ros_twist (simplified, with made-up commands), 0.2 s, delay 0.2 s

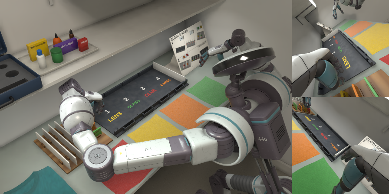R 522 -446 175, 0 0 -100, 92 39 0, 119, tips 21 -14 152, 30 130 154, 6 130 155. L 764 332 106, 1 -1 -100, -3 100 -1, 14, tips 22 -41 153, 30 -76 155, 6 -75 154. Base. Camera -192 963 1131, 53 -57 -63, -72 -69 2

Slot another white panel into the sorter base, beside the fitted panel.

right_twist: {linear: {x: 0.000, y: 0.000, z: 0.000}, angular: {x: 0.00, y: 0.00, z: 0.00}}
right_gripper: {position: 0.119}
right_thumb: {thumb_x: 0.000, thumb_y: 0.000, thumb_z: 0.000}
right_index: {index_x: 0.000, index_y: 0.000, index_z: 0.000}
right_middle: {middle_x: 0.000, middle_y: 0.000, middle_z: 0.000}
left_twist: {linear: {x: -0.011, y: 0.228, z: 0.000}, angular: {x: 0.00, y: 0.00, z: 0.00}}
left_gripper: {position: 0.014}
left_thumb: {thumb_x: 0.000, thumb_y: 0.000, thumb_z: 0.000}
left_index: {index_x: 0.000, index_y: 0.000, index_z: 0.000}
left_middle: {middle_x: 0.000, middle_y: 0.000, middle_z: 0.000}
cmd_vel: {linear: {x: 0.000, y: 0.000}, angular: {z: 0.00}}
